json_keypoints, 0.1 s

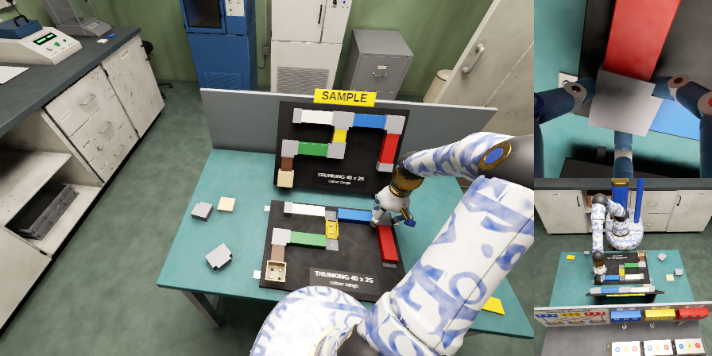R 489 -171 903, 0 -3 -100, 27 96 -3, 51, tips 0 -33 146, 30 17 146, -28 17 146. Base. Camera 17 161 1599, 65 8 -76, 12 -99 0
{"arm": {"points": [489.0, -167.9, 1022.6, 479.4, -205.3, 903.6, 498.7, -137.0, 901.8], "thumb": [0.0, -33.2, 145.8], "index": [29.8, 17.0, 146.3], "middle": [-28.4, 16.8, 146.2]}, "base": [0.0, 0.0, 0.000]}

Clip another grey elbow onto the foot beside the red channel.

{"arm": {"points": [489.3, -167.8, 1012.6, 481.8, -198.1, 893.3, 497.1, -144.0, 891.9], "thumb": [0.0, -14.1, 138.8], "index": [3.3, 1.4, 134.2], "middle": [-2.2, 2.1, 134.2]}, "base": [0.0, -0.1, 0.000]}
